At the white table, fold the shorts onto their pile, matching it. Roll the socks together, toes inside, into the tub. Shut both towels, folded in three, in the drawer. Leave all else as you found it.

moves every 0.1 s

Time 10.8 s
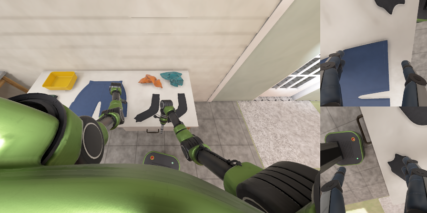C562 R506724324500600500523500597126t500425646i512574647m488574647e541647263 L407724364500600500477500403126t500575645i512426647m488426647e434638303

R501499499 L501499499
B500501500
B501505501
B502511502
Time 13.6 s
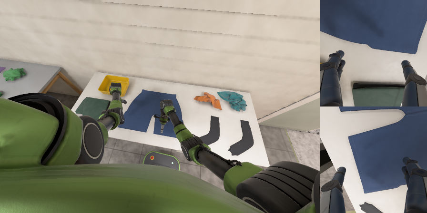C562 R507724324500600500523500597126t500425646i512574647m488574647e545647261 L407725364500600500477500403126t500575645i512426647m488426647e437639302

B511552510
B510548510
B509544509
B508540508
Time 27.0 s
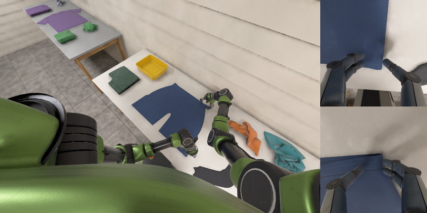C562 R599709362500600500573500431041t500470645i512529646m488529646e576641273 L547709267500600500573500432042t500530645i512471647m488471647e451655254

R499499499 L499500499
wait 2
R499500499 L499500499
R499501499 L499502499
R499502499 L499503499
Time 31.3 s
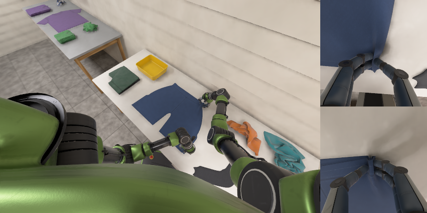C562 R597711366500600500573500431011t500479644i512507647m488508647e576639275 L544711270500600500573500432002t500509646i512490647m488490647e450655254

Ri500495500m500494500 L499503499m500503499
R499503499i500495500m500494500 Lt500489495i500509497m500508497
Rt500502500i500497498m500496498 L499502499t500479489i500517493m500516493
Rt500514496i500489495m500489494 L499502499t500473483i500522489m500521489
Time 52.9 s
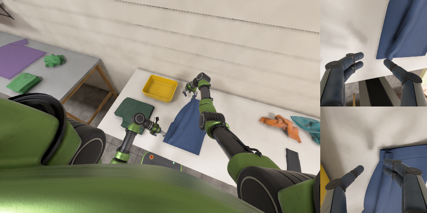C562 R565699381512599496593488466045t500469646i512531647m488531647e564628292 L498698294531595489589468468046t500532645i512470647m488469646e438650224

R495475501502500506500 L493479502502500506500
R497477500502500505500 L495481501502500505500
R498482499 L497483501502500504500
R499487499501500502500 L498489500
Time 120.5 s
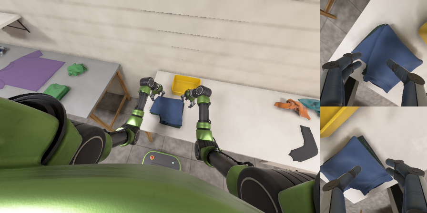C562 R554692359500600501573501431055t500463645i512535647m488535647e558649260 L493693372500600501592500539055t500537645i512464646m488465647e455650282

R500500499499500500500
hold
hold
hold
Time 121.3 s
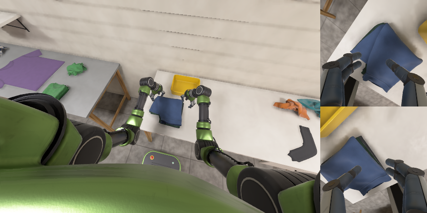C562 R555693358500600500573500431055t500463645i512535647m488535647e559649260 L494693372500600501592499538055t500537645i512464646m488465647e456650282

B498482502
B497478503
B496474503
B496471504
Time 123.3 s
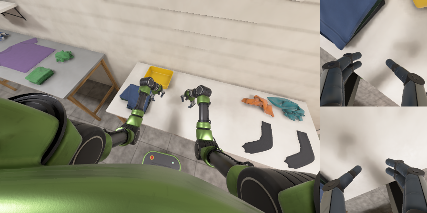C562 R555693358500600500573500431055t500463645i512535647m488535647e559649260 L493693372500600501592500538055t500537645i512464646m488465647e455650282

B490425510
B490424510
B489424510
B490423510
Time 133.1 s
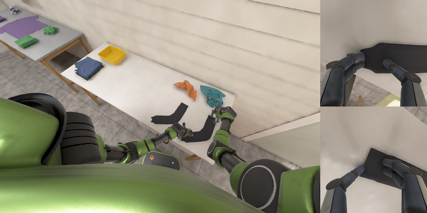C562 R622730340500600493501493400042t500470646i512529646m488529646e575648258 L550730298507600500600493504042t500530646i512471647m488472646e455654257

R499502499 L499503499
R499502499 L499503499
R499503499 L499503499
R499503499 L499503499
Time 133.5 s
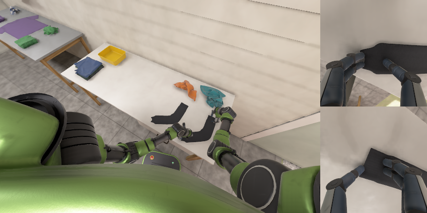C562 R622731340500600493501493400042t500470645i512529646m488529646e576647258 L551731298507600500600493504042t500530646i512471646m488472646e455654257

hold
hold
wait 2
Rt500504500i500496500m500496500 L500502500t500495500i500504501m500505500
R499502497 L501502500
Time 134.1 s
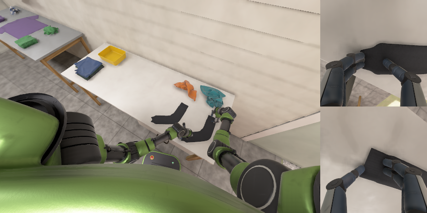C562 R622731340500600494501494400040t500471645i512529646m488528646e576647258 L551731298507600501600493504041t500529646i512471646m488472646e456654257

R499502496t500504500 Lt500495500
R499502495t500504500i500496500m500496500 L502501499t500495500i500504500m500505500
R499502494t500504500i500496500 Lt500495500i500504500m500505500
Rm500496501 L502501499t500495500i500504500
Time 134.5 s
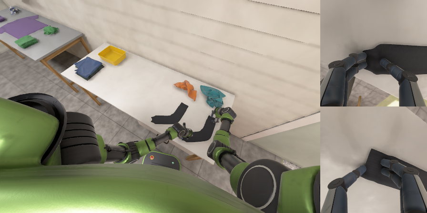C562 R622731340500600494501494400033t500474645i512524646m488524646e576648258 L551731298507600500600493504030t500524646i512476646m488477646e456654258

R499502495t500504501i500496501m500496501 L502501499t500495500i500504501m500505500
R499502495t500504500m500496500 L502502499t500495500i500504501m500505500
R499502494t500504500i500496500m500495500 L502502499t500495500i500504501
Rt500505500i500495500m500494500 L502502499t500495500i500504500m500505500
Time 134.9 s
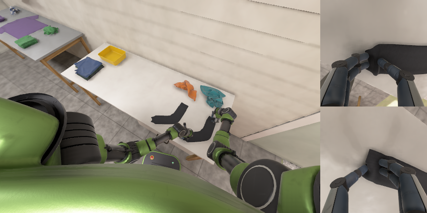C562 R622731339500600494501494400024t500478645i512520647m488519647e575648257 L552731298507600500600493504018t500517646i512481646m488484646e457654258

R499503495i500494500 L502501499t500495500i500504500m500505500
R498503495t500504500i500495500m500495500 L502501499t500495500i500504501m500505500
R498503495t500505500i500495500m500494500 L502502499t500494500m500505500
R498502494i500494500m500494500 L502502499t500494500i500504501m500505500
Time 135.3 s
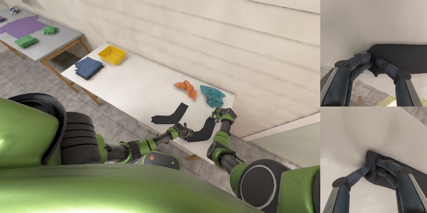C562 R622731338500600494501494400014t500482645i512514647m488514647e575648256 L553731298507600500600493504007t500512646i512486646m488489647e458654258

Rt500504500m500494500 L502502499t500494500i500504500m500505500
R499503495t500504500i500494500m500494500 Lt500494500i500505500m500505500
Rt500504500i500494500m500494500 L500502499t500494500i500505500m500505500
R499502497t500504501i500494500m500494500 L499502499i500505500m500506499
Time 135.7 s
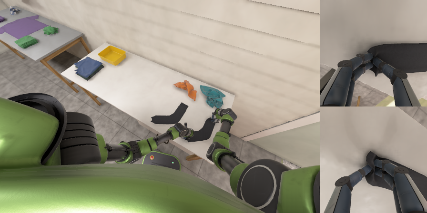C562 R622731337500600493501493400005t500487645i512509647m488508647e575648256 L554731298508600501600492504000t500507646i512490647m488492647e459654259

Rt500504500i500495500m500494500 Lt500499499i500505500m500507499
Rt500505500i500494500m500494500 Li500506500m500508499
Rt500507499i500494499m500497499 Li500506500m500503499
Rt500505498i500496498m500495498 L499503499i500506499
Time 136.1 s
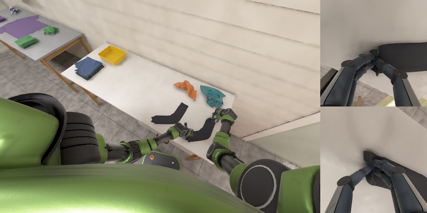C561 R622731337500600493501493400000t500488647i512505648m488505648e575649256 L555731298508600500600492504000t500508647i512495647m488495648e459654259

R499503498t500511495i500492496m500491496 Lt500494497i500503498m500506497
Rt500514494i500489495m500487495 Lt500490496i500505497m500509496
R499502498t500515494 Lt500487494i500508496m500512495
Ri500489495 Lt500487494
hold
Rm500488494 Lm500512495
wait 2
R500498497500500500500 L500497498500500501500
R501492496 L502492497
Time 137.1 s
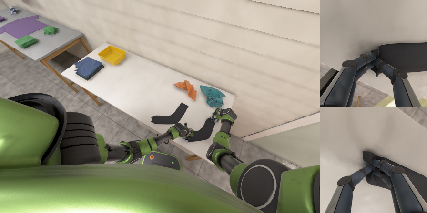C562 R622731337500600493501493400000t500488647i512505647m488505648e575649255 L555731298507600500600493504000t500507646i512497646m488494648e459654259

R503484496501500500500 L504483497500500502500
R503475496502500500500 L505476497500500502500
R502471495503500500500 L503471497500500503500
R501469496 L502469498500500503500
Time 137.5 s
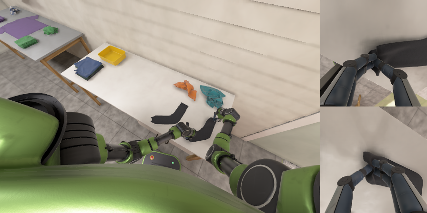C562 R623724335500600495501495400000t500488647i512505647m488505648e573650252 L556725297505600500600495504000t500506645i512498646m488494648e459654258

R500469497502501500500 L501469499
R499470498 L500469500500501502500
R498470498501501500500 L499470501500501502500
R498469499501502500500 L498469502
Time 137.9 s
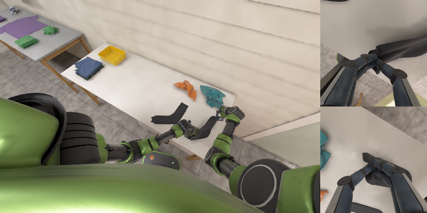C562 R623714335500600497500497400000t500488647i512505647m488505648e571651250 L556714297502600500600498503000t500505645i512498646m488494648e459654259

R498469499502502500500 L497469502500501502500
R497469499 L497469502500502501500
R496469499501501500500 L496470502500502501500
R496470500501501500500 L496471502500502501500
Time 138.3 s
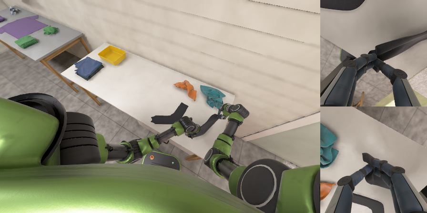C562 R623704334500600499498499400000t500488647i512505647m488505648e570651248 L555704298501600500600499502000t500505645i512498646m488494648e460654259

R497474500 L496475502
R497480500501501500500 L496480502500501501500
R498487499500501500500 L497488501
L498494500
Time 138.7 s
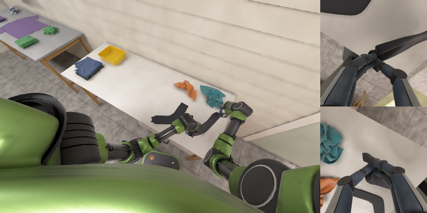C562 R622697335500600500497500400000t500488647i512505647m488505648e570651248 L554697299500600500600500500000t500505645i512498646m488494648e461654260

hold
hold
hold
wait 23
B501503500
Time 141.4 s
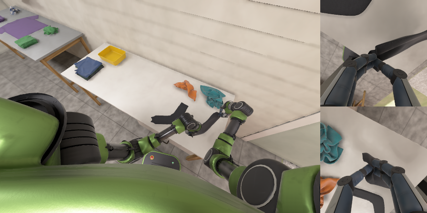C562 R622697335500600499497499400000t500489647i512505647m488505648e570651248 L555697299500600500600500500000t500505645i512498646m488494648e461654260

B502512500
R498499500 B505526500
B508540500
B511551500
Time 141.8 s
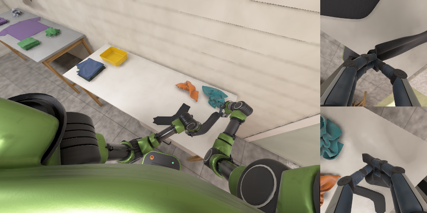C561 R620697335499600500497500400000t500489647i512505647m488505648e565651251 L553697300499600500600501500000t500505645i512498646m488494648e455654262

B512559500
B512564500
B512565500
B512561500
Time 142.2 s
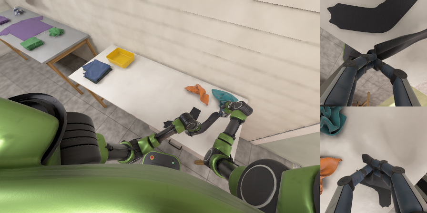C562 R622696335500600499497499400000t500489646i512505647m488505648e567651249 L554697299500600500600500500000t500505645i512498646m488494648e458654260

B511554501
B509545501
B507533500
B504519500
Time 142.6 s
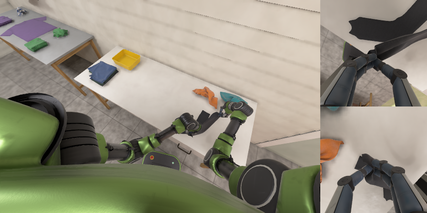C562 R623696334500600499496499400000t500489646i512504647m488505648e572651247 L555696298500600500600500500000t500505645i512498646m488494648e463654259

Rt500514494
hold
hold
hold
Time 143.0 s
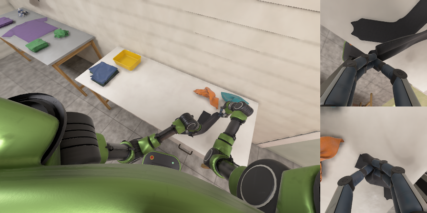C562 R622697335500600499496499400000t500489646i512504647m488505648e569651249 L554697299500600500600500500000t500505645i512498646m488494648e460654260

hold
hold
hold
hold
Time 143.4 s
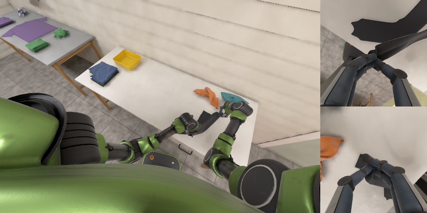C562 R622697335500600499497499400000t500489646i512504647m488505648e571651248 L555697299500600500600500500000t500505645i512498646m488494648e461654259

hold
hold
hold
hold
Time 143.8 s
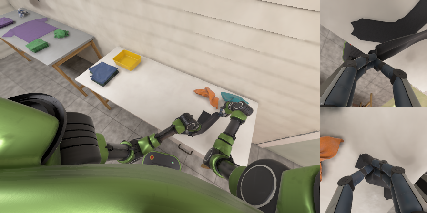C562 R622697335500600499497499400000t500489646i512504647m488505648e570651249 L554697299500600500600500500000t500505645i512498646m488494648e460654260

hold
hold
hold
hold
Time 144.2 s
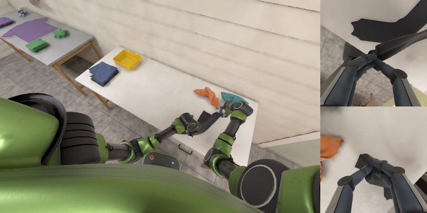C562 R622697335500600499497499400000t500489646i512504647m488505648e570651248 L555697299500600500600500500000t500505645i512498646m488494648e461654260

hold
hold
hold
hold
hold
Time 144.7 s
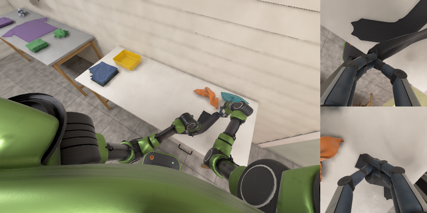C562 R622697335500600499497499400000t500489646i512504647m488505648e570651248 L555697299500600500600500500000t500505645i512498646m488495648e461654260

hold
hold
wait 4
R496500500 L495501501
R494502500500501500500 L492503503500501500500
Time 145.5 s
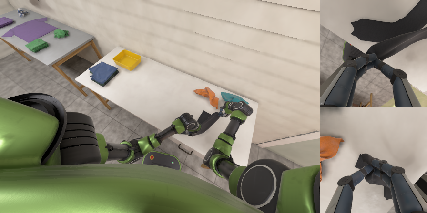C562 R622697335500600499496499400000t500489646i512504647m488505648e570651248 L554697299500600500600500500000t500505645i512498646m488495648e461654260

R491506500 L487507506500502500500
R489509501501502500500 L484509508
R488512502501503500500 L483512510500502500500
R488514503 L484514510500503500500
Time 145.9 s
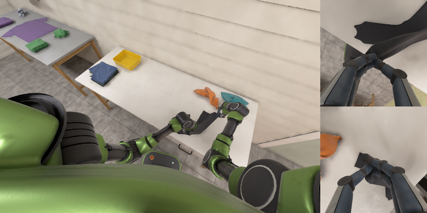C562 R619700335499600500494500400000t500489646i512504647m488505648e569652247 L550700301500600500600500498000t500505645i512498646m488495648e458654259

R488516504500502499500 L485516510
R489518506500502499500 L487518509
R490519507 L489519509500501500500
R492519509 L491520509
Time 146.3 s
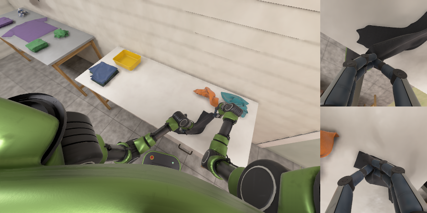C562 R615706338500600500492500400000t500489646i512504647m488505648e567652247 L546706305500600500600500496000t500505645i512498646m488495648e456654258

R493519510 L493520510
R495519510 L494520510
R495520510 L495520510
R495520510 L496520510
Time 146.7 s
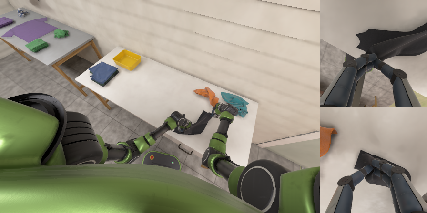C562 R614713341500600500492500400000t500489646i512504647m488505648e568651249 L544713309499600500600501496000t500505645i512498646m488495648e456654259

R494520510 L495520509
R494520509 L495520509
R494520508 L494521509
R494520508 L494521509
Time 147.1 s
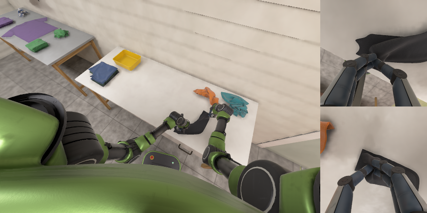C562 R612721344500600500492500400000t500489646i512504647m488505648e569651252 L542720312499600500600500496000t500504645i512498646m488497647e457654260

R495521508 L494521508
R495521508 L495521507i500506497
R496518505 L496518505
R497513504 L497514504
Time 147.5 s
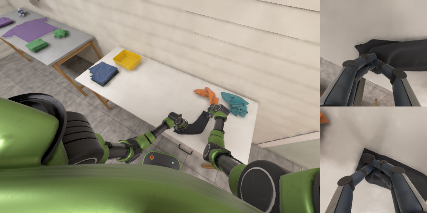C562 R611728347500600500492500400000t500489646i512504647m488505648e570649255 L541727315499600500600501496000t500504645i512498646m488498647e458654261

R498507501 L498508502t500498500i500501500m500501499
R498503500 Lt500490496i500506497m500509496
hold
Lt500490495
hold
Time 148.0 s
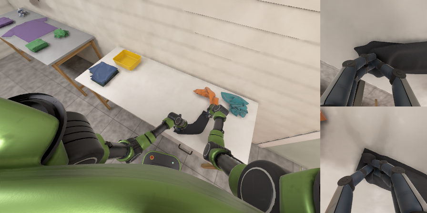C562 R610729347500600500492500400000t500489646i512504647m488505648e570649256 L541729315500600500600500496000t500503645i512497646m488498647e459654262

hold
Li500507497
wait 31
Rt500512494i500491496m500489495 Lt500492496i500506497m500508496
Rt500503497i500502498m500500498 Lt500503499i500496500m500497499
Rt500488499i500517500m500516499 Lt500518501i500481501m500486500
Rt500480500i500520500m500525500 Lt500523501i500476501m500473500
Rt500479501i500523501m500524500 Lt500525501i500478500
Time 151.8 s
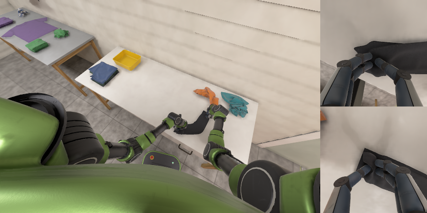C562 R610729347500600500492500400018t500480645i512515647m488516647e570649256 L541729315500600500600500496014t500516645i512484647m488487647e459654262

Rt500488500 Li500486500m500483500
Ri500509500
Rm500502500
hold
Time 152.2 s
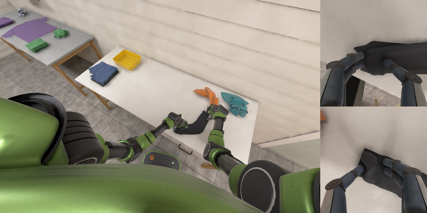C562 R610729347500600500492500400045t500468645i512531647m488531647e570649256 L541729315500600500600500496045t500532645i512470647m488470647e459654262

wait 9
R499499501 L498499499
R500499504 L494499499
R500498510 L489498499
R501496516 L483497500
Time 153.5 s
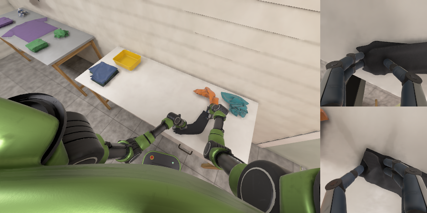C562 R611729349500600500492500400045t500468645i512531647m488531647e570648258 L539729315500600500600500496045t500532645i512470647m488470647e457654261

R501492519 L480493500
R501486518 L480488500
R500481514 L484482500
R500477508 L489478500
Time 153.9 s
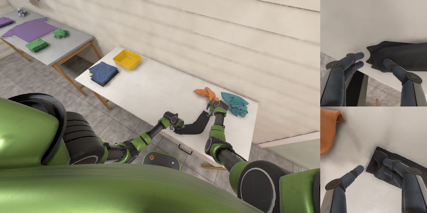C562 R611725355500600500492500400045t500468645i512531647m488531647e572646262 L533725315500600500600500496045t500532645i512470647m488470647e453654258

R500475502 L494477500
R500475495 L497478499
R501477489 L498481499500500500500
R501478485 L499482499
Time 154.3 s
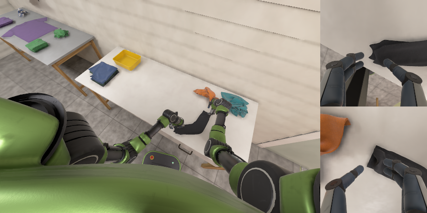C562 R612717354500600500492500400045t500468645i512531647m488531647e571647261 L532718315500600500600500496045t500532645i512470647m488470647e452655257

R501479483 L500484499
R501479483 L501484499
R501480482 L500485499
R501481482 L501485500
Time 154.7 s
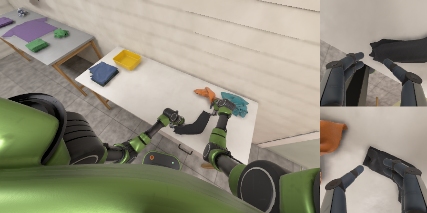C562 R612710348500600500492500400045t500468645i512531647m488531647e570649255 L532712315500600500600500496045t500532645i512470647m488470647e452655257

R501481481 L500485499
R501481481 L501485499
R501481481 L501486499
R501481482 L501486499
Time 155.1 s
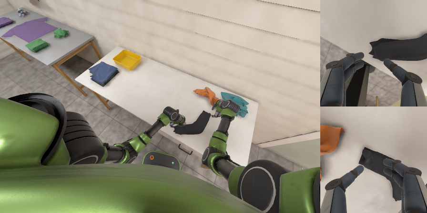C562 R613705343500600500492500400045t500468645i512531647m488531647e568651250 L533708315500600500600500496045t500532645i512470647m488470647e452655257

R501482482 L501487499
R501484485 L501488499
R501489488 L500491499
R500493493
